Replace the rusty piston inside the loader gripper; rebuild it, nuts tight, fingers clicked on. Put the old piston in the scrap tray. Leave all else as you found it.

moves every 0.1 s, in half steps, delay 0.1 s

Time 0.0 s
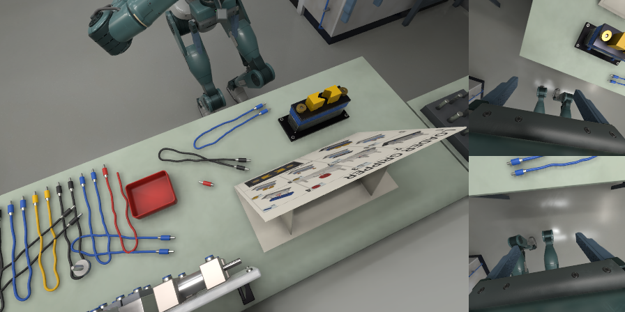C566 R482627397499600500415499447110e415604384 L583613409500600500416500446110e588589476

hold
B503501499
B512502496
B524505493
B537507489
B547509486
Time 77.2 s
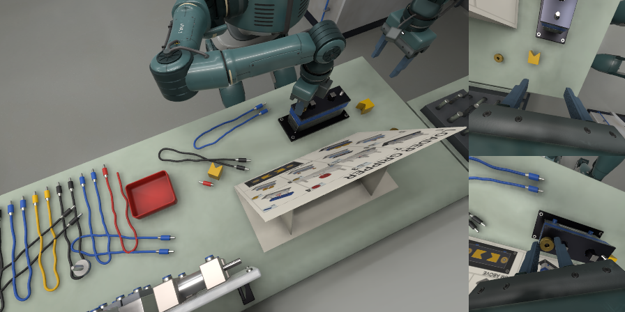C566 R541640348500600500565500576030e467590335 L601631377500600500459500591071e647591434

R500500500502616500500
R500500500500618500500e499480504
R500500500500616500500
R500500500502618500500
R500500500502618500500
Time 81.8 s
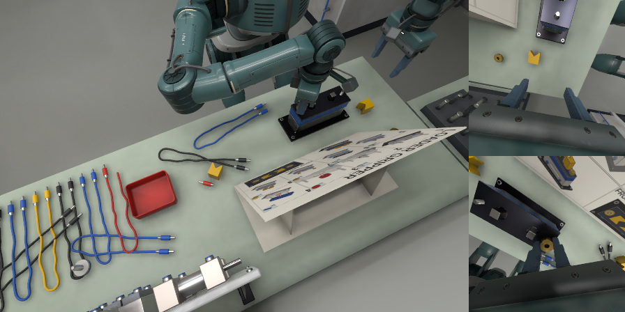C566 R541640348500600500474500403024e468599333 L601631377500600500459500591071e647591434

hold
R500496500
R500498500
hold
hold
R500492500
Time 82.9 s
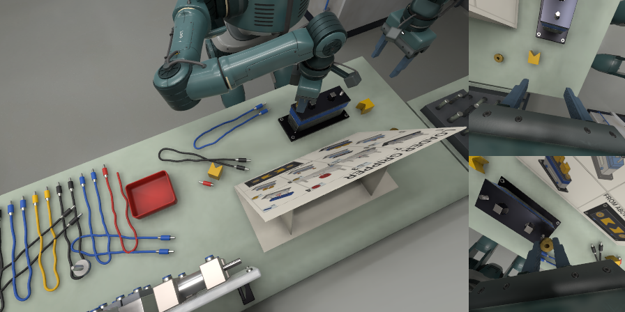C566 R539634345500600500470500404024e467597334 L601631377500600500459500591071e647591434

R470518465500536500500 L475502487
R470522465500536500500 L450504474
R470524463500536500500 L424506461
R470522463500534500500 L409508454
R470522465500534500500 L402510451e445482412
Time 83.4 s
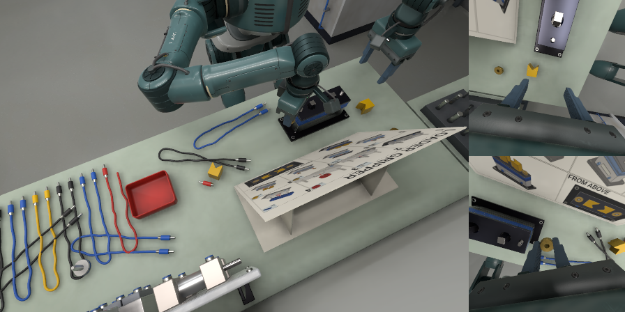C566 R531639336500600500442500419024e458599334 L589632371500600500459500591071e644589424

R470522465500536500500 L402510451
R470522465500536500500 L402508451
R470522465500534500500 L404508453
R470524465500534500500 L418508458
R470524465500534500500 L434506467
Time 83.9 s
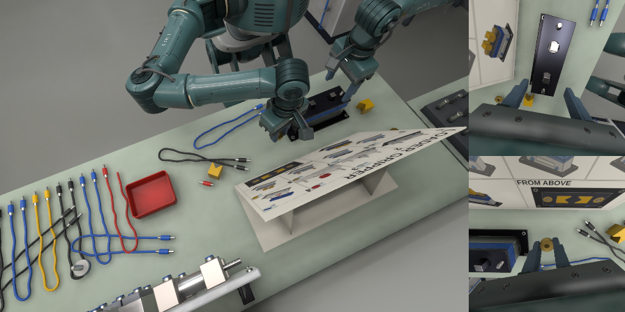C566 R523645327500600500419500441024e450602336 L564634358500600501459499591071e627587402

R475520468500530500500 L463504481
R478516474500526500500 L486500493
R489510486500516500500
hold
R500500500
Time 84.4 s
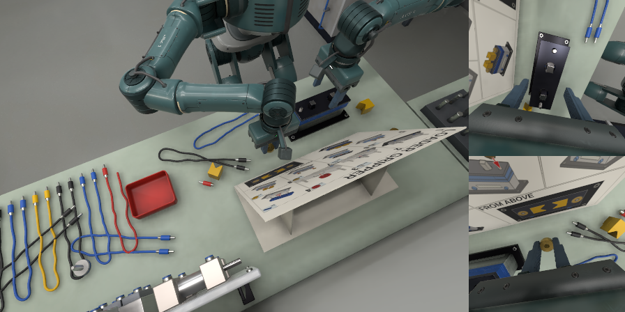C566 R518649321500600500408500460024e445604337 L557635355500600500459500591071e619587396

hold
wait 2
R500524500 L500520500500500498500
R500550500 L500538500e502512498
R500566498 L500546500e504514499
R502562500 L500540500
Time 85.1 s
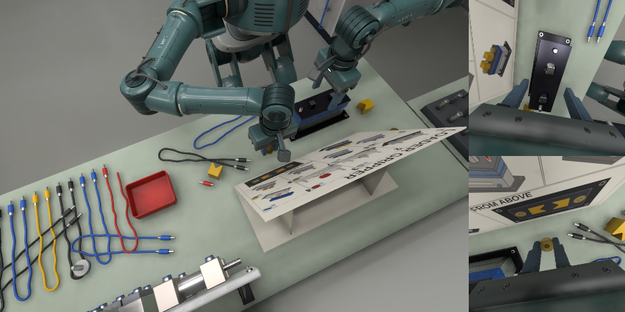C566 R518654321500600500409500460024e444606337 L557639355500600500459500591071e619588395

R500546500 L500524500
R500526500 L500510500
R500510500
hold
hold
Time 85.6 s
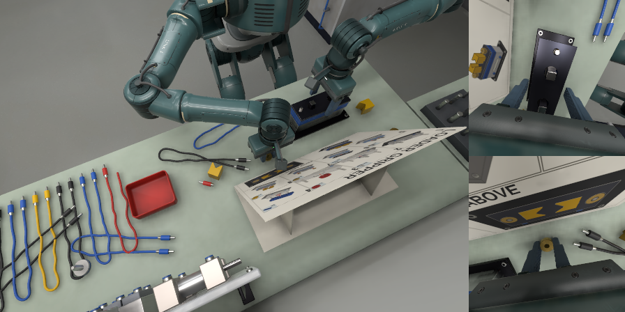C566 R518664321500600500409500459024e444610338 L557644355500600500459500591071e620590395

L500500500500500500460
L500500500500500500460
L500500500500500500460
L500500500500500500460
L500500500500500500490
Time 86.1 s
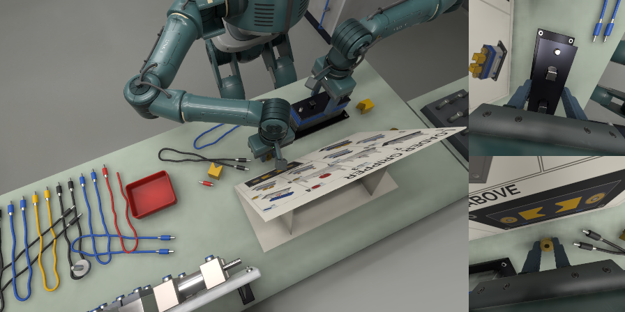C566 R518664321500600500409500459024e444610338 L557644355500600500459500591059e620590395

L500500500500500500490
L500500500500500500490
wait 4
R500504500500500500514
R500504500500500500511
hold
hold
R500490500 L500486500
R500474500 L500460500
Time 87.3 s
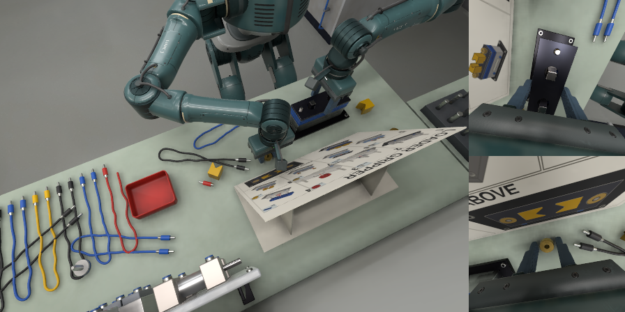C566 R518665321500600500409500459035e444611338 L557644355500600500459500591059e620590395

R500454500e502472498 L512440510500504500500
R500440502 L532438526500512500500
R505436505500506500533 L559458545500520500500
R513436514500516500500 L575482556500526500500e569500563
R523446520500526500500 L585500564500530500500e575510576
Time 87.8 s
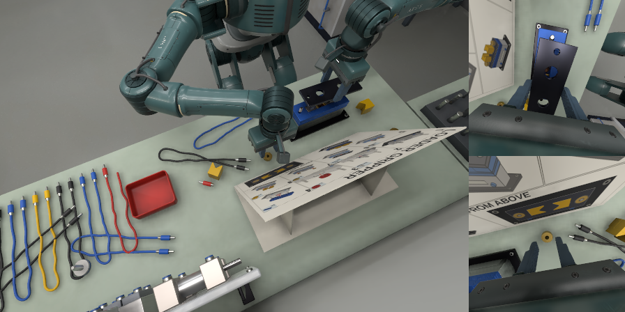C566 R518653321500600500408500461035e445605337 L563633360500600500466500594059e625586401

R528466527500532500500 L585506564500532500500e570516581
R531480528500536500500 L581514563500530500500e562524583
R531486528502538500500 L580526561502528500500e560530590
R532486528502538500500 L575542556502526500500e549534586
R532488528500538500500 L568556551500524500500e541538585
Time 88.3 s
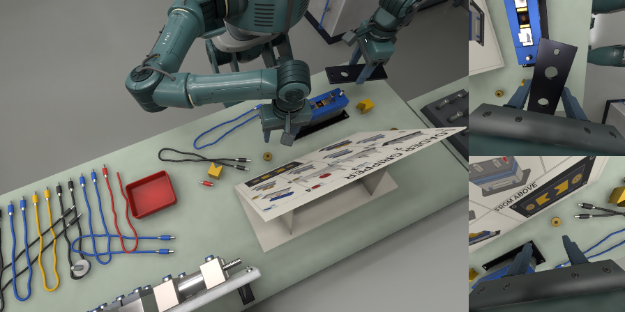C566 R525644327500600500401500489065e451600336 L585637376500600500493500600059e643592422

R533488530500538500500 L556558543500522500500e530534575
R533488530502538500500 L542548534500516500500
R531486528502536500500 L525528521502510500500
R530486526500538500500 L510510508
R532486528500538500500
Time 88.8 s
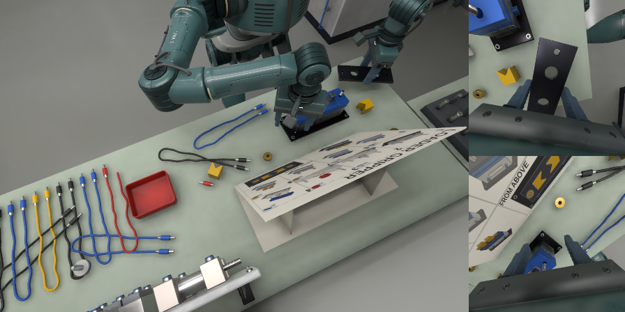C566 R534641335500600500403500522068e459598334 L598650386500600500510500600059e650600439

R532488528500538500500
R533488530502538500500 L500496500
R531488530502536500500
R531490528500536500500
R532492528500538500500
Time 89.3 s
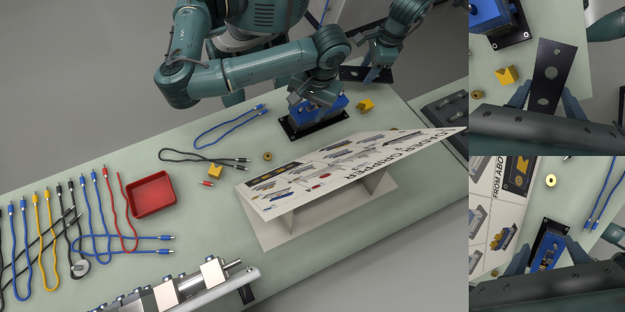C566 R542637342500600500416500554068e468595334 L598650386500600500510500599059e650600439

R532494528500538500500
R532496528500538500500
R533496530500538498500
R533498530500538498500
R530500526502536500500
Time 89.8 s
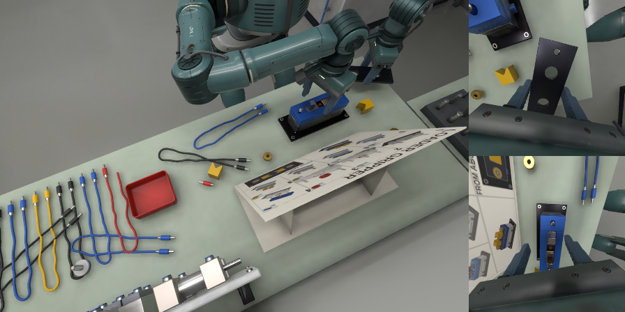C566 R551636349500600500439500579068e478592335 L598650386500600500510500600059e650600439

R528500525502532500500
R520500518500524500500
R508500509500512500500
R500500502
hold
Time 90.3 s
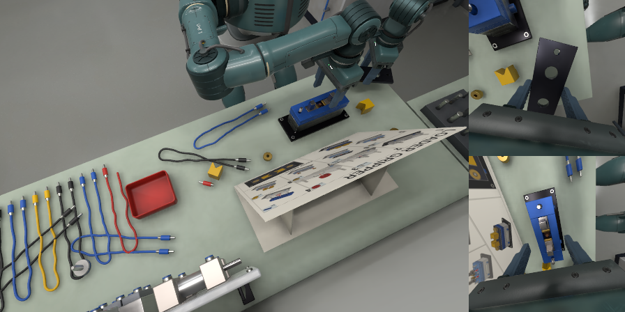C566 R557636355500600500460500591068e484591336 L598650386500600500510500600059e650600439

hold
hold
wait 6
R498516500 L500522500
R498536500 L500548500
R500552500 L500562500
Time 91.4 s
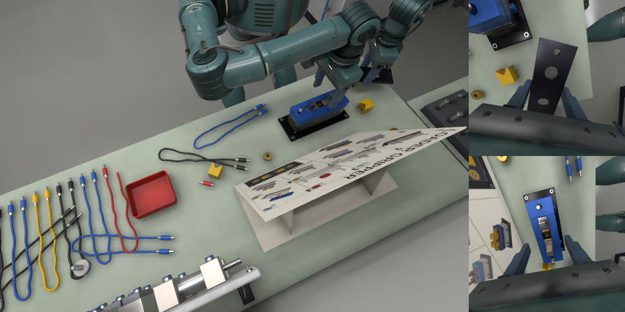C566 R556637355500600500459500591068e484591336 L598651386500600500510500600059e650600439

R500554502 L500558500498500500500
R498550502 L500542500
R500540500 L500524500
R500524498
L498502500
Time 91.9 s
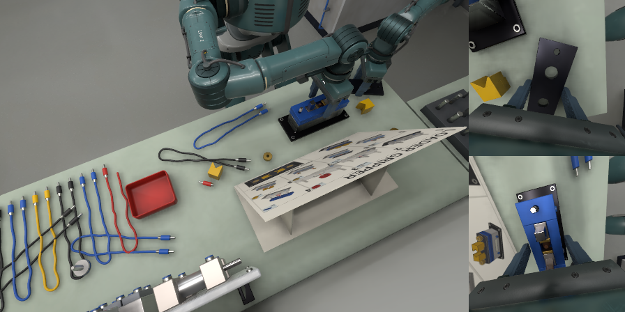C566 R556649355500600500459500591068e484598335 L598664386500600500510500600059e650606440

R500500500
R500498500500500500460
R500498500500500500460
R500500500500500500460
R500500502500500500460
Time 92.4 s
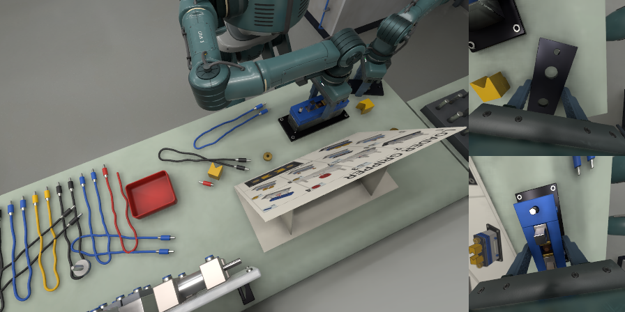C566 R556650355500600500459500591056e484598335 L598664386500600500510500600059e650606440

R500500500500500500490
R500500500500500500490
R500500500500500500490
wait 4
L498504500500500500514
L498504500500500500512
hold
hold
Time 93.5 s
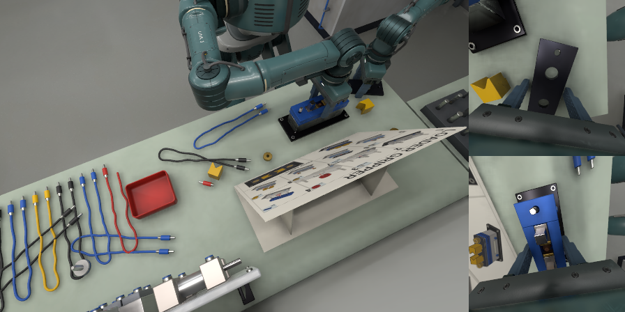C566 R556650355500600500459500591056e484598335 L598665386500600500510500599071e650606439

R500490500
R500470500
R500446502 L501492504
R500428502 L501472504
R489418498 L502450500
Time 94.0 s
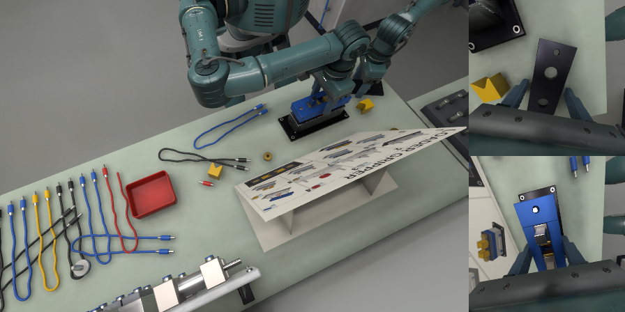C566 R556644355500600500459500591056e484596335 L598664386500600500510500599071e650606439

R469414490e493474504 L500436500e500468500
R439434480e444472497 L491428494500496500476
R414470469e409484495 L476424485500492500500
R396494461e389500497 L458430468500486500500
R391502460500500500500e388514503 L439446454502478500500
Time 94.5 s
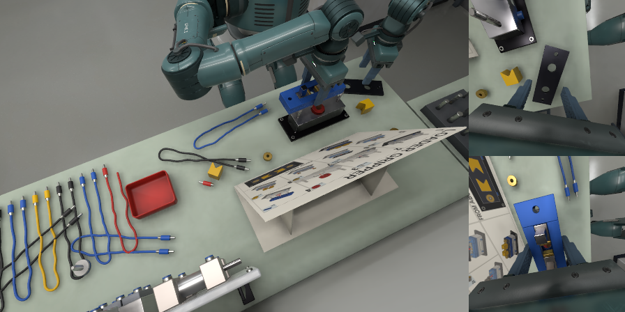C566 R543630350500600500459500591056e473589335 L595646384500600499506501600054e649599437

R392508462e388518511 L427460444502472500500
R394520463e392524519 L420468441500470500500
R405540467e401534523 L420476441500472500500
R420562472e416536526 L420482439500472500500
R443572479 L419490437498470500500
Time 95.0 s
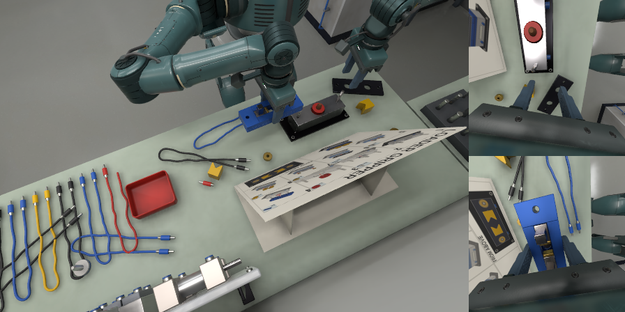C566 R516637341500600500459500591056e444596338 L576637369500600501482499598047e638591414

R463564487 L420494439498470500500
R480542494498500500500 L430498447498474500500
R493518497 L444500459500480500500
L466502474498488500500
L485502489
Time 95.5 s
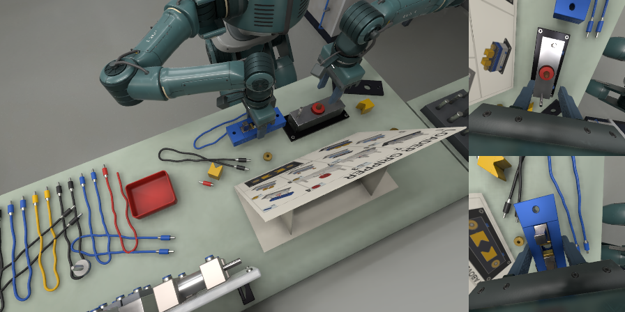C566 R509650338500600500459500591056e434602342 L558636356500600501460500592047e621588397

L498500498
L500498502500500500500
hold
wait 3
R500518500 L502530500
R498544498 L502560500e505526497
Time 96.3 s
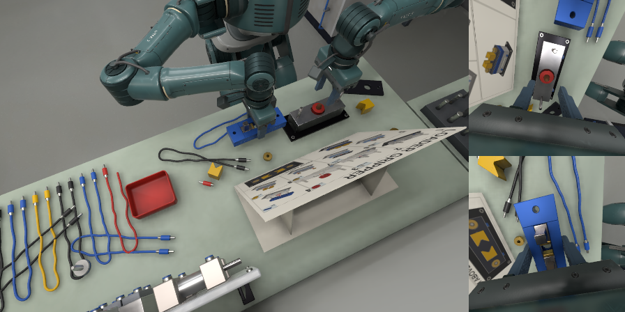C566 R509650338500600500459500591056e434602342 L557636355500600500459500591047e619587396

R498560498 L500574500e505530497
R500556500 L500564500
R500540502 L500540502
R500522500
hold
